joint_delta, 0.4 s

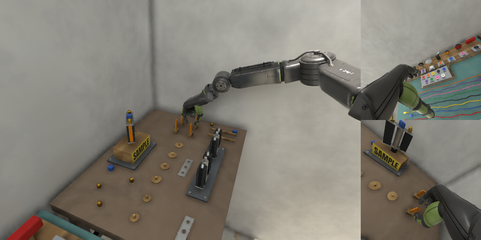R joints 92 88 -111 78 90 -34 8, 447 -621 78, 0 0 -100, 96 -27 0, 14, tips 15 27 124, 16 67 125, 6 44 74, -10 40 66, -21 39 59. L joints 86 54 -43 97 68 -104 31, 511 319 382, 0 0 -100, -100 0 0, 96, tips 15 12 123, 21 -106 124, 4 -106 125, -13 -107 122, -28 -104 102. Torso joints 435. Base. Camera 401 137 547, 11 -85 -52, -99 -14 3

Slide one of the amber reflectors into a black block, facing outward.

R489495495493508516496496t500503500i500497500m500500500r500501500l500500500 B500500500
